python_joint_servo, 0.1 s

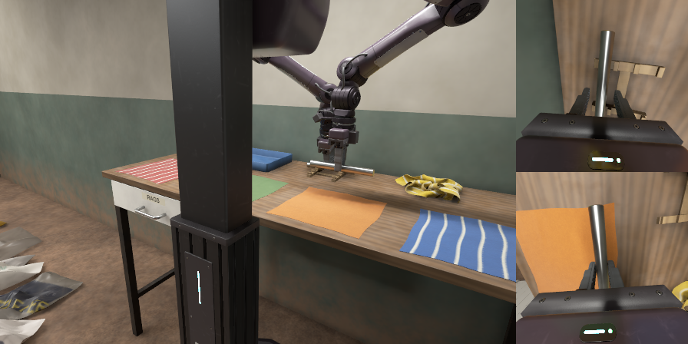R joints 80 30 -123 109 -56 -19 75, 342 -117 953, 0 0 -100, 100 0 0, 22. L joints 67 -4 -114 41 -48 -12 50, 577 1 891, 26 1 -97, -97 0 -26, 45. Torso joints 945. Base. Camera -558 -411 1202, 80 53 -28, 56 -83 0
right.servo_j([1.401, 0.527, -2.139, 1.897, -0.978, -0.339, 1.313])
right.gripper.move(0.022)
left.servo_j([1.162, -0.075, -1.993, 0.719, -0.845, -0.209, 0.865])
left.gripper.move(0.045)
torso.move(0.945)
base.move(0.000, 0.000, 0.000)

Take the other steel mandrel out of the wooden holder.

right.servo_j([1.404, 0.528, -2.138, 1.901, -0.982, -0.339, 1.316])
right.gripper.move(0.000)
left.servo_j([1.130, -0.113, -2.004, 0.631, -0.822, -0.184, 0.834])
